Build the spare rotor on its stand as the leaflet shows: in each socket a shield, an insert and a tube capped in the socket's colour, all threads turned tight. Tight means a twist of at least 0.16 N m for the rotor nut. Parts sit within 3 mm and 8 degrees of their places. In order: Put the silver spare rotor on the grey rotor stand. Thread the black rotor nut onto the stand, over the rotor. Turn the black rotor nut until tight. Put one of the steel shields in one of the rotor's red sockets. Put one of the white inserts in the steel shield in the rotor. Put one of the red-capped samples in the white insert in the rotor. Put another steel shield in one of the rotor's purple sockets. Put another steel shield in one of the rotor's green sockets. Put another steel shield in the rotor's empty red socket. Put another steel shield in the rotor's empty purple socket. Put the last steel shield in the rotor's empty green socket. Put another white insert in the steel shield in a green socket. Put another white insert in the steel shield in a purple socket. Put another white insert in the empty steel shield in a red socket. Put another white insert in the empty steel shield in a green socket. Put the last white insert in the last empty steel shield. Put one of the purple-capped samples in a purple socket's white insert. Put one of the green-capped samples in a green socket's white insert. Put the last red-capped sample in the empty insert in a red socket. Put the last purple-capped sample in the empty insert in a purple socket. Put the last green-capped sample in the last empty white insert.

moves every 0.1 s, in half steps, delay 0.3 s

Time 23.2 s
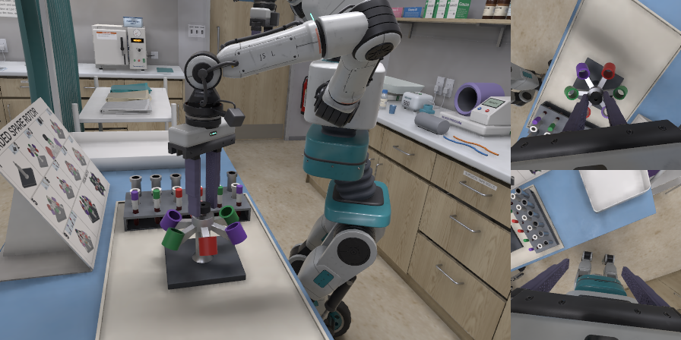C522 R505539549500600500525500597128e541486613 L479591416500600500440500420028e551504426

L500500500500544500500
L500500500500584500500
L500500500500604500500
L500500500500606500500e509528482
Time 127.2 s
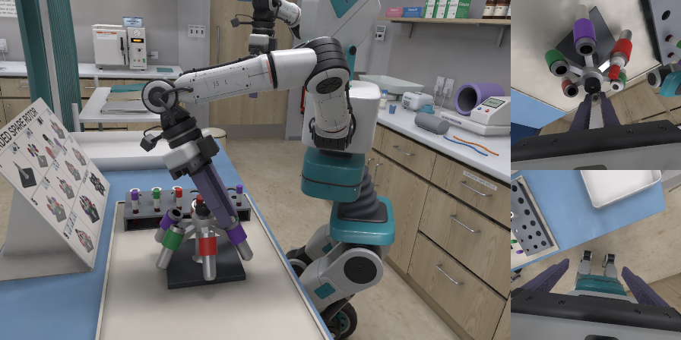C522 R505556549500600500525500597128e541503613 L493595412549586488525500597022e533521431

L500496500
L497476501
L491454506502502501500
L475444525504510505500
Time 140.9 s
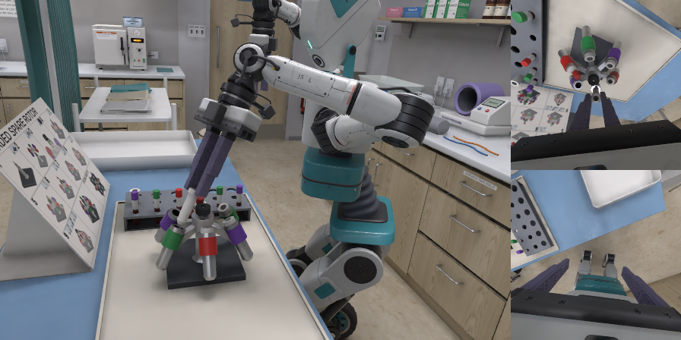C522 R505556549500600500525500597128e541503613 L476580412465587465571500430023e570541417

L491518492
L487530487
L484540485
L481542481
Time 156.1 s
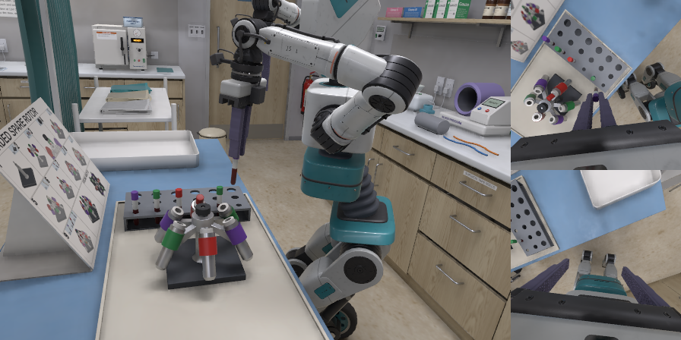C522 R505556549500600500525500597128e541503613 L491574454488599504545502589014e566531421

L459476401504500531500
L463492408505500527500
L470520424502500523500
L476538447501500517500
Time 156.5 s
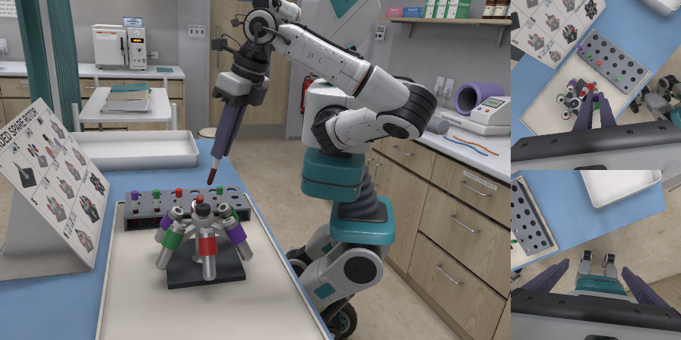C522 R505556549500600500525500597128e541503613 L483568432466594510544506589014e572540418

L488544471501500510500
L495534485
L499516494
hold
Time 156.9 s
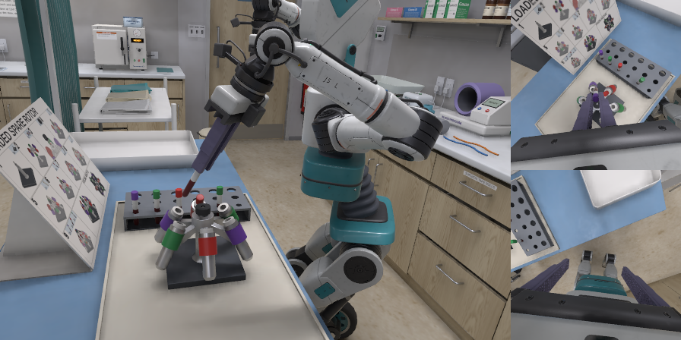C522 R505556549500600500525500597128e541503613 L477572417453587513544510589014e576549416

hold
L497504501499498502500
L494508501
L492514502
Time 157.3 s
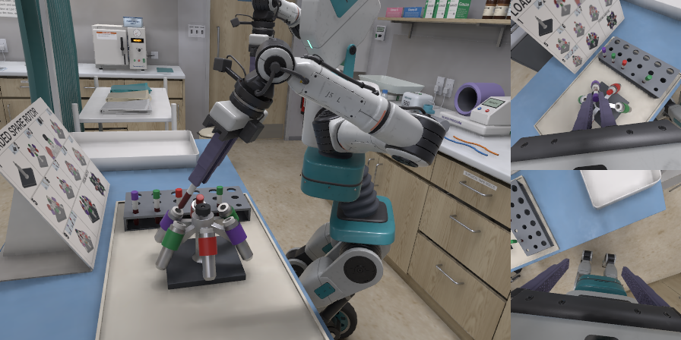C522 R505556549500600500525500597128e541503613 L476576416452587513543511589014e576549416

L489520503
L483530504
L480540506501500503500
L477546507
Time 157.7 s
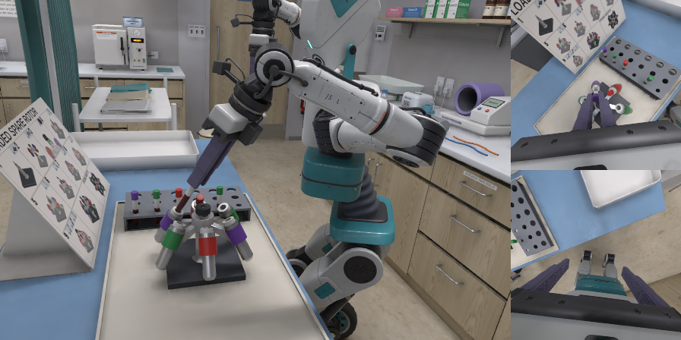C522 R505556549500600500525500597128e541503613 L475578417451586512543511590014e576550416

L477544507500500504500
L480536506
L486524503
L494512501
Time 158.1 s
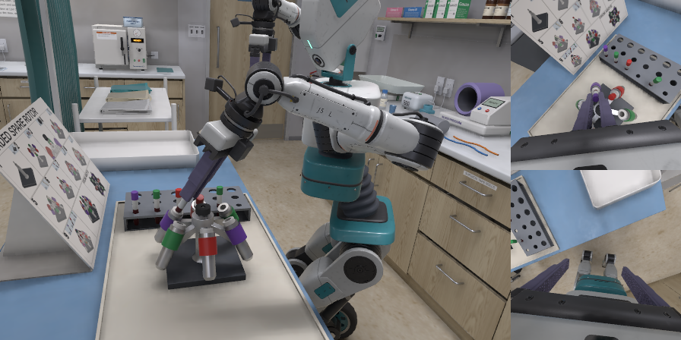C522 R505556549500600500525500597128e541503613 L470587418450586512542512590014e576552416

hold
hold
L500502500501500498511
hold
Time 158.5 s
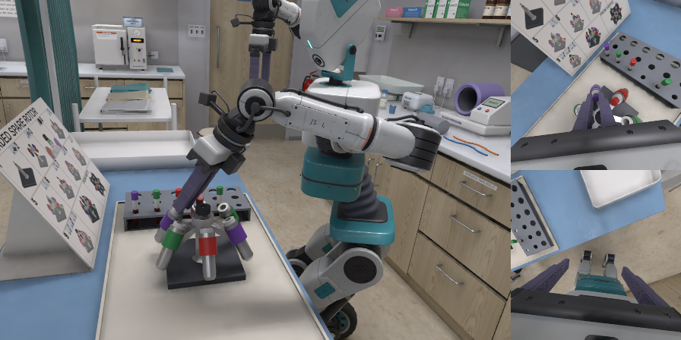C522 R505556549500600500525500597128e541503613 L468591418449585512542513590014e575553415

L499502502500500500500
hold
L501496498
L507476497
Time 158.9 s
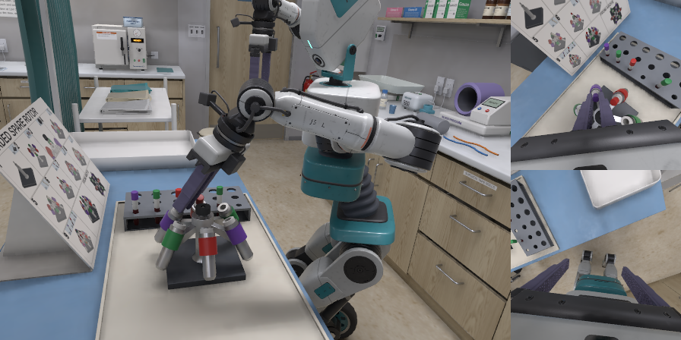C522 R505556549500600500525500597128e541503613 L468591419449585512542512590025e575553415

L513456501501498498500
L519452519503488492500
L523462538502478485500
L522484552503472481500
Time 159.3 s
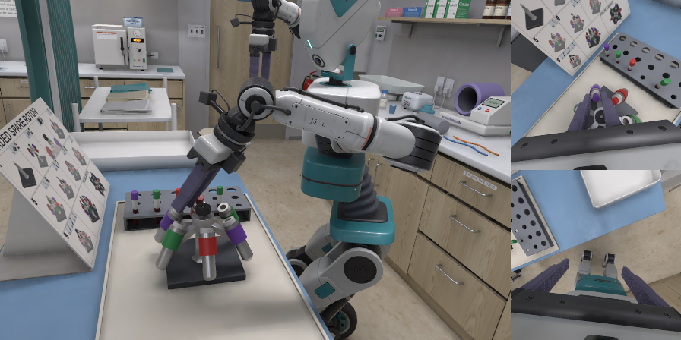C522 R505556549500600500525500597128e541503613 L469588418449585512542512590025e575552416

L517504556504470479500
L516512557507470478500
L516512557507470478500e470464507
L518512558506470480500
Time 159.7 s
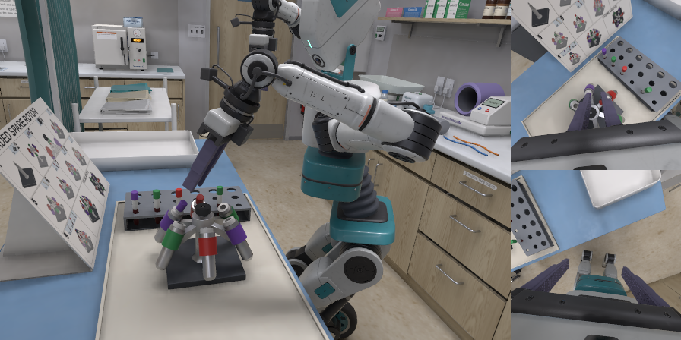C522 R505556549500600500525500597128e541503613 L474582427458590506527506596025e572545417

L519510559506470480500
L518510558507470478500
L517512560507470478500
L517512560506468480500
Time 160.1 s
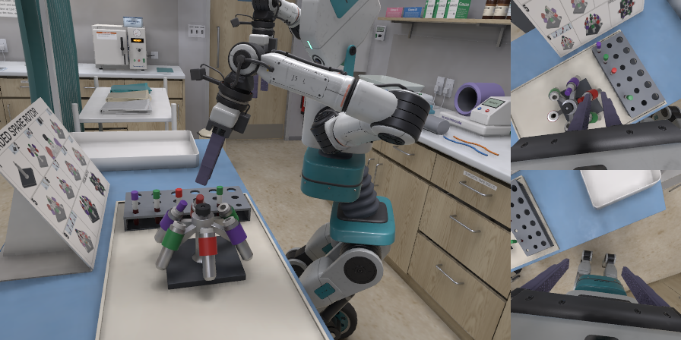C522 R505556549500600500525500597128e541504613 L477585440472596501504500600025e565537418

L518512558504470479500
L516522553504472479500
L514534545503472483500
L509544527502482489500
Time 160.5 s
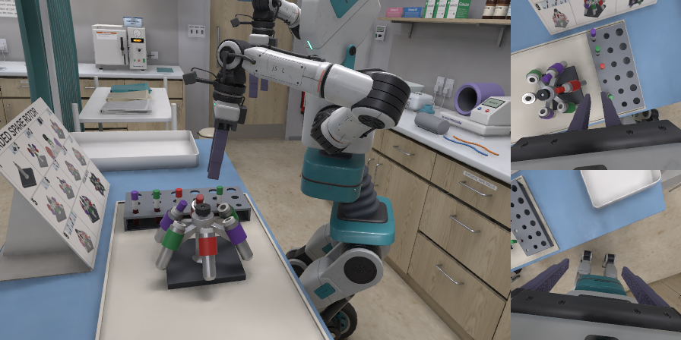C522 R505556549500600500525500597128e541504613 L481587453488599499480498598025e554530421

L503548511500492496500
L501548503
L499540502
L499522502502500501500
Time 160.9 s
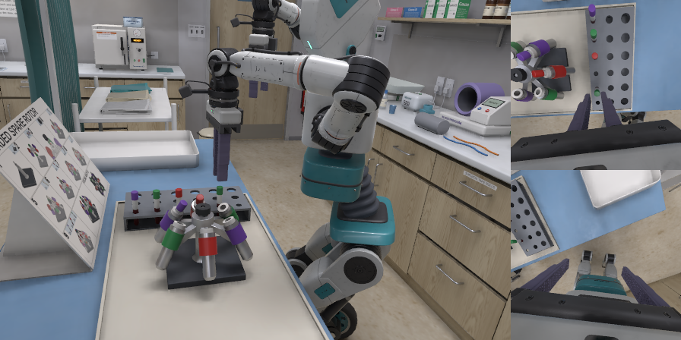C522 R505556549500600500525500597128e541504613 L484595461500600499464501593025e548528422

L500506500
hold
hold
L500500500500500500475
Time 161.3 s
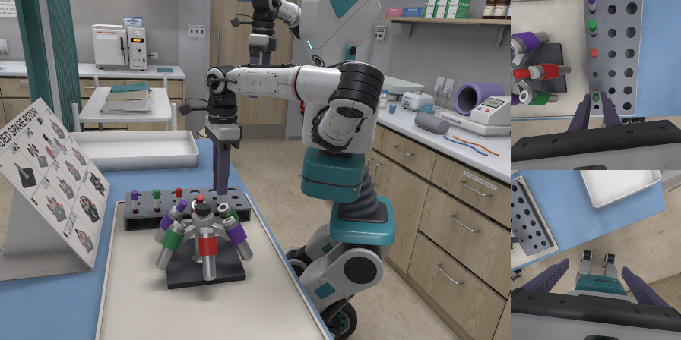C522 R505556549500600500525500597128e541504613 L484602461500600500463500593025e547530421

hold
hold
hold
hold
hold
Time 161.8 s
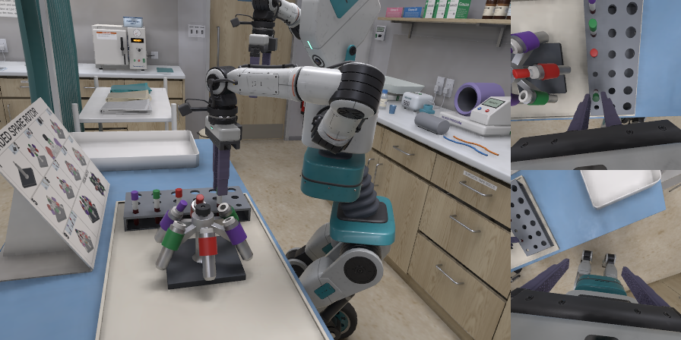C522 R505556549500600500525500597128e541504613 L484602461500600500463500593015e547530421

L500488500e501490506
L500466500
L500438500
L499414497
L499404487497498501500
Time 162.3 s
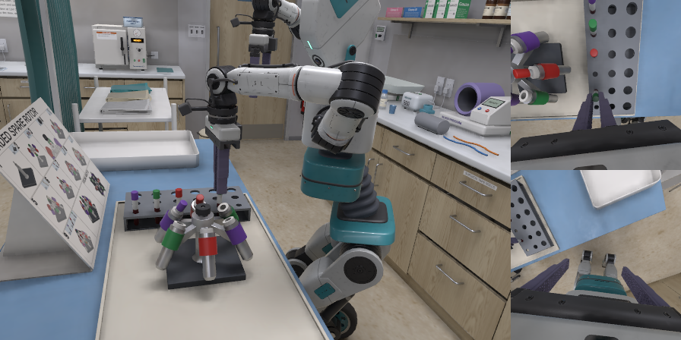C522 R505556549500600500525500597128e541503613 L484598461500600500463500593014e548528422

L496406469494496506500
L492420445489494514500
L489440420483490520500
L486460402479488522500e548504499
